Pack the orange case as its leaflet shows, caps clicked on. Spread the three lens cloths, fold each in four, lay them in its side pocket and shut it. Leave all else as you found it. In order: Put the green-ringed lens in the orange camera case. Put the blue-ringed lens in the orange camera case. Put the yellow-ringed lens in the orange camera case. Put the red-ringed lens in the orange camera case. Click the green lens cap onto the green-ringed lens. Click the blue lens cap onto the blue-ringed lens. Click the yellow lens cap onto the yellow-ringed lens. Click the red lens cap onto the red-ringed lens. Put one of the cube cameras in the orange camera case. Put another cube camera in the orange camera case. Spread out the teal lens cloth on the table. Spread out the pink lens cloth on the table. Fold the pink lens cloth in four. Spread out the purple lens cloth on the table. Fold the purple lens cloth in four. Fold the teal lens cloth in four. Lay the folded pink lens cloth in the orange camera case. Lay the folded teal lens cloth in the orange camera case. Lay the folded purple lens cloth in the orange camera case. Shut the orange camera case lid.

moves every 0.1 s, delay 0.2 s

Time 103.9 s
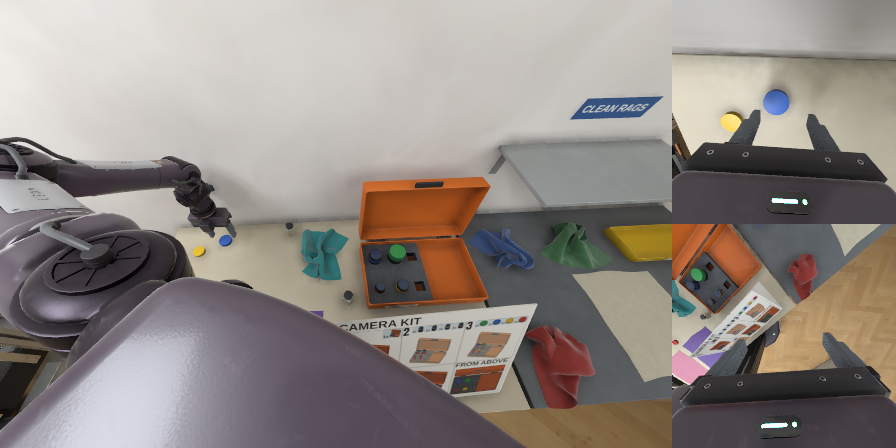C555 R615550256500600500585500448110e585485185 L396669360501600500600499501067e390550304 E532554

L499499499
hold
hold
hold
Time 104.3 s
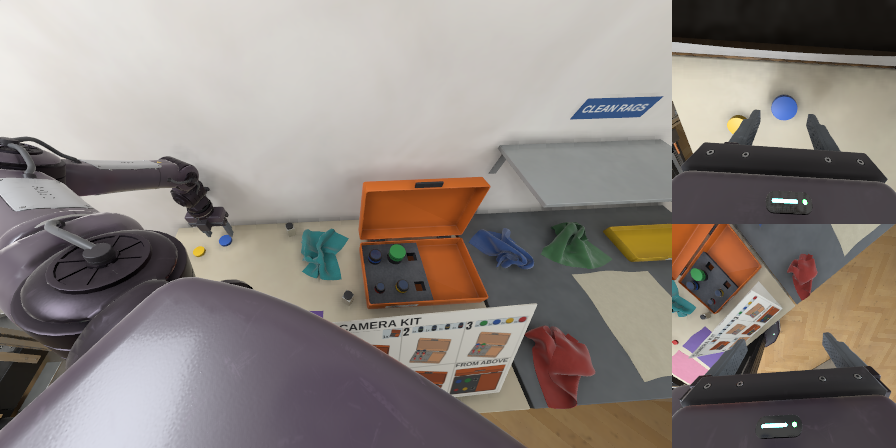C555 R615550256500600500585500448110e585485185 L394670361500600500600500503067e390550304 E532554

hold
L502499498
L503499498
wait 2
L500499498
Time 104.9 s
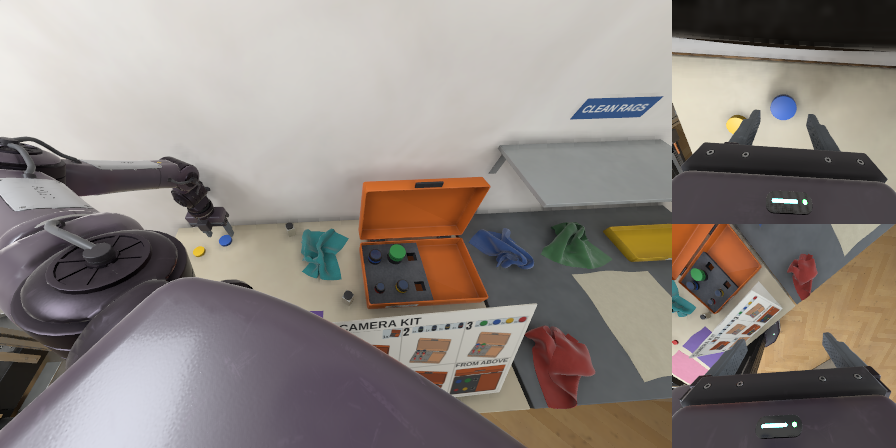C555 R615550256500600500585500448110e585485186 L395670360500600500600500503067e390550304 E532554

hold
L500500499500500500497
L500501499
L500504499
L500507499
L500511498
